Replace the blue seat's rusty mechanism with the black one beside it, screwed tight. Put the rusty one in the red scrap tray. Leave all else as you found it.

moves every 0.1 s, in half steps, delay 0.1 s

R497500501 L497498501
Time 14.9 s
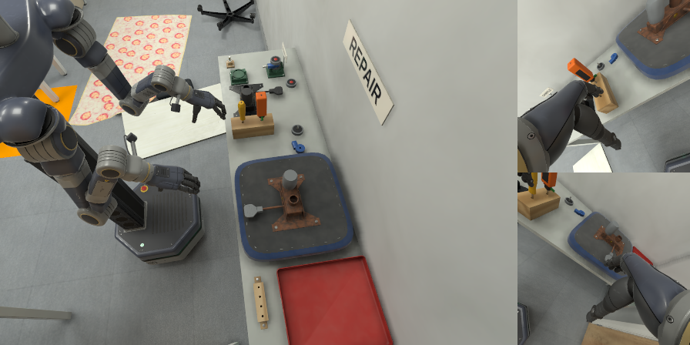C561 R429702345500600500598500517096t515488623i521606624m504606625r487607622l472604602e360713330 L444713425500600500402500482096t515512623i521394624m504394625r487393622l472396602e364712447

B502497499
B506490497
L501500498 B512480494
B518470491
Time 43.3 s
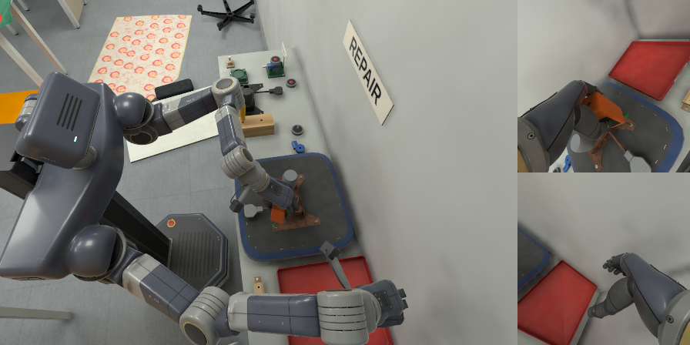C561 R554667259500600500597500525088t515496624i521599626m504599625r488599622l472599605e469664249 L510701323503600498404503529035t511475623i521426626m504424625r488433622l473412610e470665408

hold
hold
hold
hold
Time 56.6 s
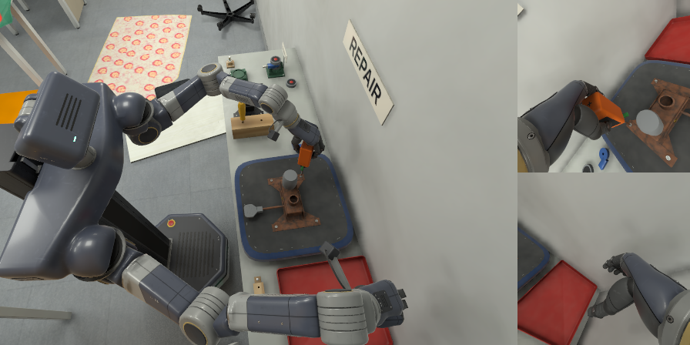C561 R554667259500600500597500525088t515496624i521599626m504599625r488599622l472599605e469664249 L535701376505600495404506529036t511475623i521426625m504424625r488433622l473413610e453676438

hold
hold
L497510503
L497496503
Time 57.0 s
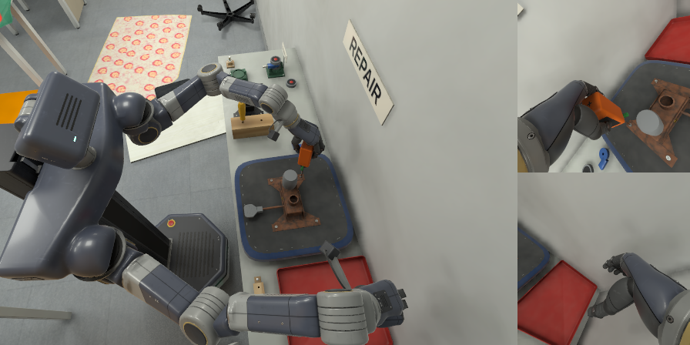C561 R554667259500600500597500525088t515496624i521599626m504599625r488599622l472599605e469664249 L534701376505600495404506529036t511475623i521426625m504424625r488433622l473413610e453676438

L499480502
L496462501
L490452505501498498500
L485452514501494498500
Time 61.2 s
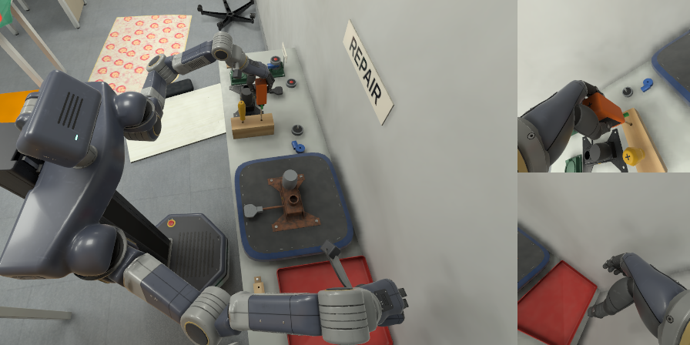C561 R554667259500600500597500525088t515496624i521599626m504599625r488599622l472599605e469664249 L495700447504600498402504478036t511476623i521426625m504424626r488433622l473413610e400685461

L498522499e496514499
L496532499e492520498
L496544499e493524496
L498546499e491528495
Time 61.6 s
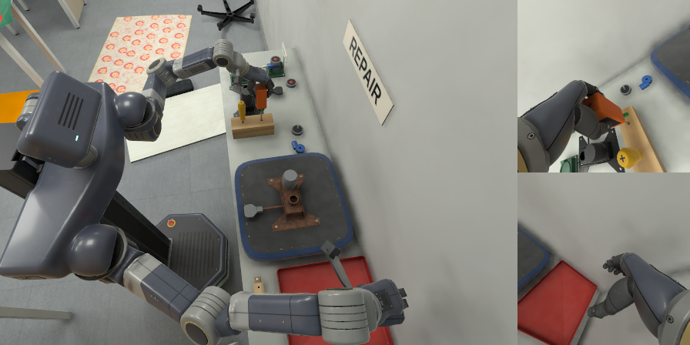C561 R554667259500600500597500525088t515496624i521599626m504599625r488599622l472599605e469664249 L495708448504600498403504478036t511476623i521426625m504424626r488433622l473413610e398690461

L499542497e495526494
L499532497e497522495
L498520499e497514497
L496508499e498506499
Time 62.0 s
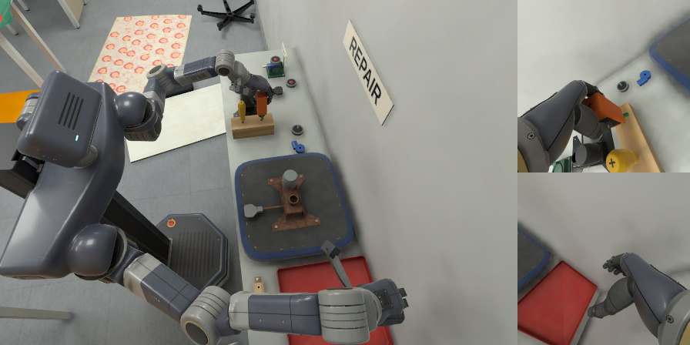C561 R554667259500600500597500525088t515496624i521599626m504599625r488599622l472599605e469664249 L496716448504600498402504478036t511476623i521426625m504424626r488433622l473413610e396695459

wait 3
L499498497t502480495i500512498m500508499
Lt501500500i500501500m500501500l500499500
Lt500501500i500498500m500499500r500498500
Lt500502500i500497500m500497500r500497500l500497499
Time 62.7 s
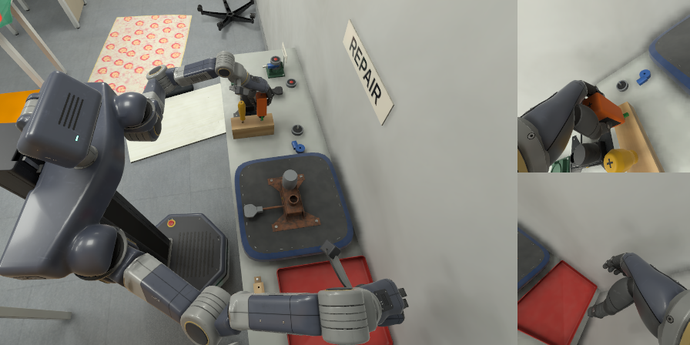C561 R554667259500600500597500525088t515496624i521599626m504599625r488599622l472599605e469664249 L496717447505600498403504478038t511478624i521425626m504423626r488433622l473412610e396695459

Lt500502500i500496500m500496500r500495500l500496499
Lt501510500i500493500m500492500r500489500l500492497
Lt503516500i500488499m500487499r500483500l500491496
Li500490500m500491500l500492496
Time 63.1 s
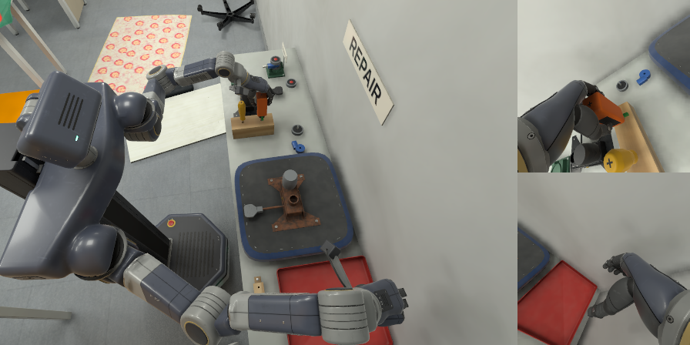C561 R554667259500600500597500525088t515496624i521599626m504599625r488599622l472599605e469664249 L496717447504600498403504478050t511483624i521419626m504417626r488425622l473407608e396695459

Lt503508501i500496500m500497500r500490500
Lm500502500l499498499
L498492499l499500500
L498480499l499502501
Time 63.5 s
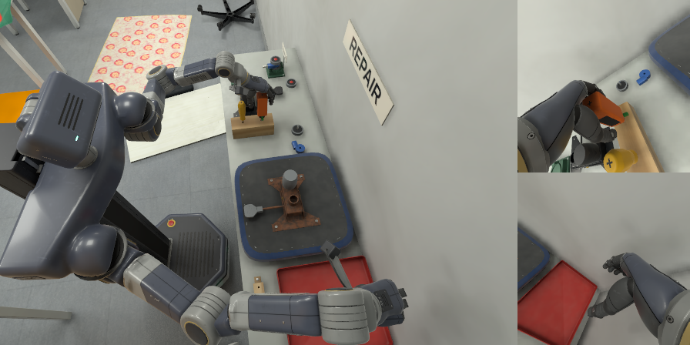C561 R554667259500600500597500525088t515496624i521599626m504599625r488599622l472599605e469664249 L496716447504600498403504478067t515494625i521412626m504412626r488413622l473404606e396694460

L498462499l500503501
L496444499l500503501e512464508
L498434499l500503501e514454509
L499432497
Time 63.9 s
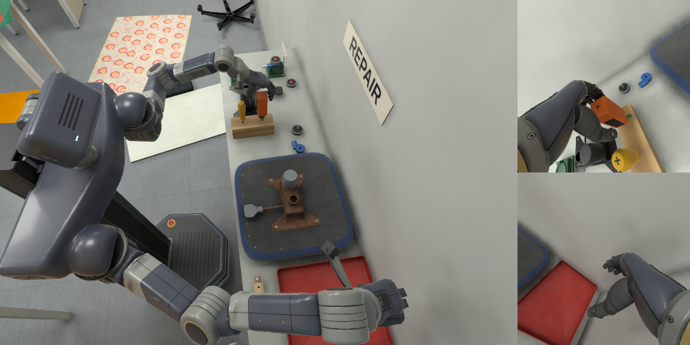C561 R554667259500600500597500525088t515496624i521599626m504599625r488599622l472599605e469664249 L495707448504600498403504478067t515494625i521413626m504412626r488413622l473411609e398687461

L499442497
L498458499
L498474499
hold
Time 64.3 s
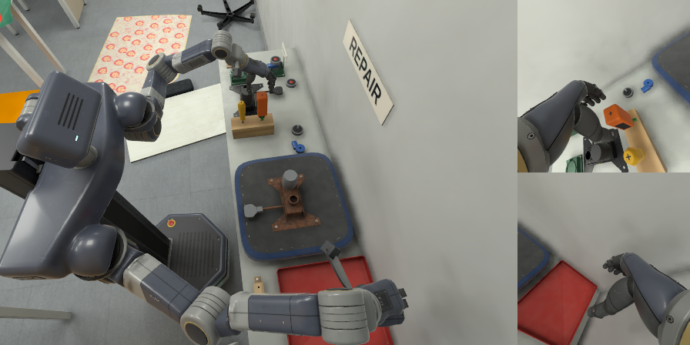C561 R554667259500600500597500525088t515496624i521599626m504599625r488599622l472599605e469664249 L496696448504600498403504478067t515494625i521413626m504412626r488412622l473412610e401682462

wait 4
L498500499
hold
hold
hold
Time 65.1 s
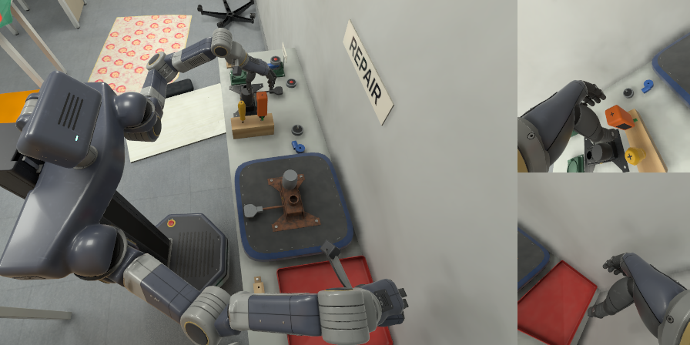C561 R554667259500600500597500525088t515496624i521599626m504599625r488599622l472599605e469664249 L496696448504600498403504478067t515494625i521413626m504412626r488413622l473412610e401682462

Li500499500m500501500
Lt500504500i499494500m500513496r500506499l499499500
Lt500510500i496488500m501534480r500528489l501517501
Lt500515499i495486499m502540462r502545466l505542487
Lt501514498i496488498m502530458r502539450l507548463
Ll504530451
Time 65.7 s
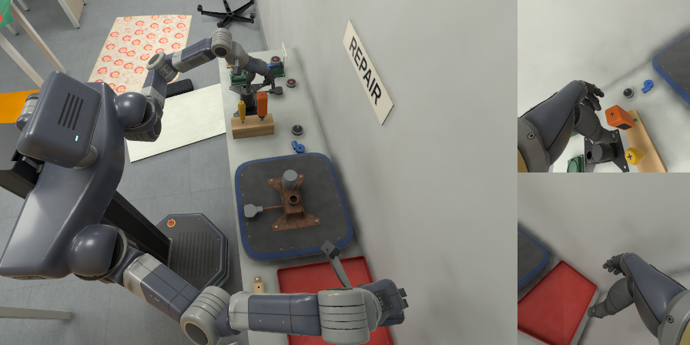C561 R554667259500600500597500525088t515496624i521599626m504599625r488599622l472599605e469664249 L496696448504600498403504478067t515506624i517399625m505450598r488450601l476443606e401682462

Lt500504499i499497499r501504479l501508463
Lm500501494
Lm500500495r500500498
L500492494t500486502i500508502r500499496l500499498
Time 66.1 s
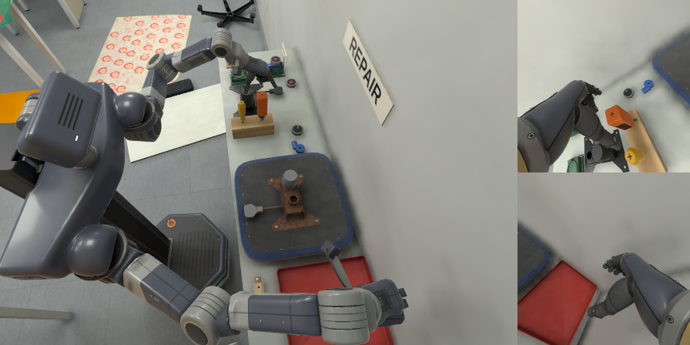C561 R554667259500600500597500525088t515496624i521599626m504599625r488599622l472599605e469664249 L496696448504600498403504478072t515512623i515394624m506457577r490460570l479461561e401682462

L506482481t500488502i499511502
L516482457t500488501i500511501r500500498
L529492429t500492497i500512495e545476497
L537504411t500491491i500510491e556478495
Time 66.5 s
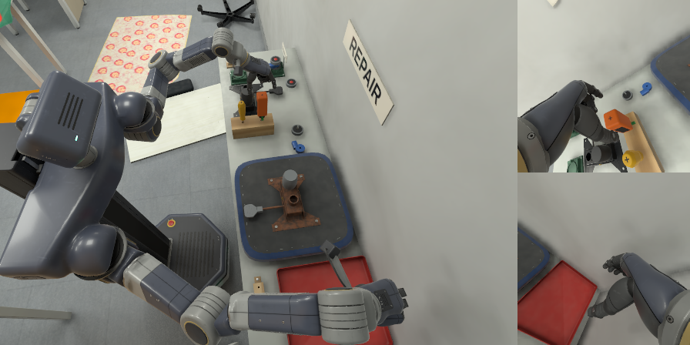C561 R554667259500600500597500525088t515496624i521599626m504599625r488599622l472599605e469664249 L499693441504600498403504478053t515499625i515406626m506457574r490460566l478461560e407678461

L540512406t500489486i501513483e566482491
L541516404t501490484i501511486e574486484
L539518403t501489489i501510491e576490480
L538522405t501488494i501510497e577494474
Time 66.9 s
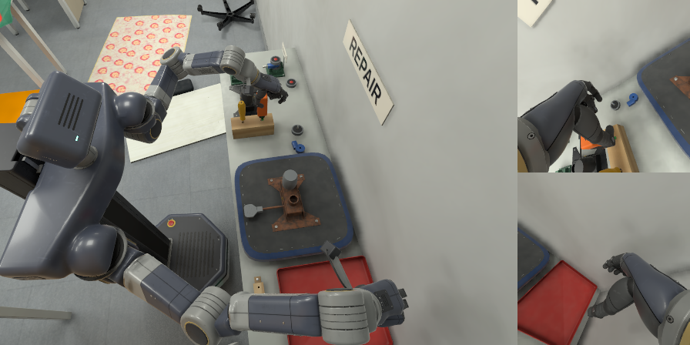C561 R554667259500600500597500525088t515496624i521599626m504599625r488599622l472599605e469664249 L508696420504600498403504478031t516486610i516423609m506457574r490460566l478461560e423675458

L538522405t501490498i501511500e580492467
L538522405t501491499i500505500e580490460
L540520406t501494500i501504500e580494454
L540520406t500500499i501504498m500500499r500500499l501500499e577498449
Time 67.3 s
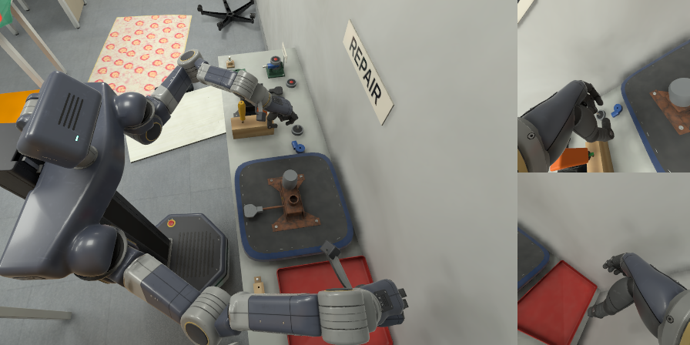C561 R554667259500600500597500525088t515496624i521599626m504599625r488599622l472599605e469664249 L517701399504600498402504478014t517474606i517433608m506457574r490460566l478461560e440672449

L538522405t500503500i500502500m500499500l501500500e576496440
L538522405t500500501e571500436
L538522405499500497500t500498500i500503500e569506427
L540522408t501490496i502511495m500500498r500499498l500500498e561502425
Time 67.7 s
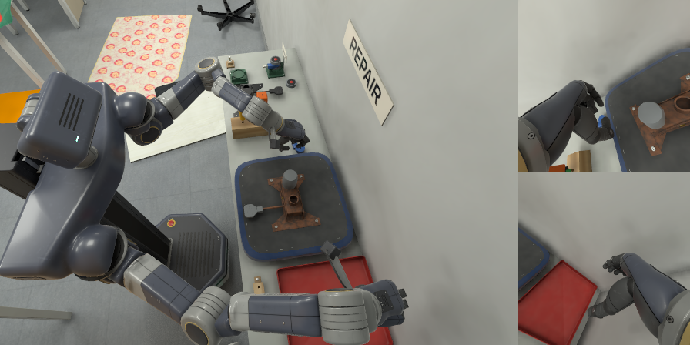C561 R554667259500600500597500525088t515496624i521599626m504599625r488599622l472599605e469664249 L527706378504600498403504478013t517474607i517435608m506456574r490460566l479461559e456672435

L539520410t500498499i500502499m500500501r500499500l500501500
L534516419t500500501i499497501r500500501l500500501
L528516431501502498500i499493503
L525520434501508498500t500502501e529508440
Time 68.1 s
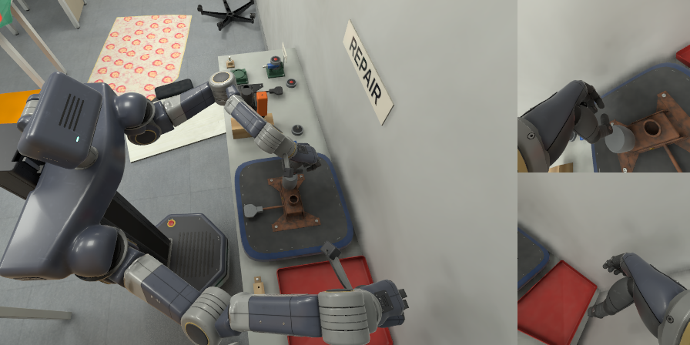C561 R554667259500600500597500525088t515496624i521599626m504599625r488599622l472599605e469664249 L535711358504600498402504478008t517470606i518437607m506456574r490460566l479461559e467673419

L530528426499514496500e526512439
L533540422500522494500e524520438
L533550422502530494500e518528445
L527560433502534494500e512534456
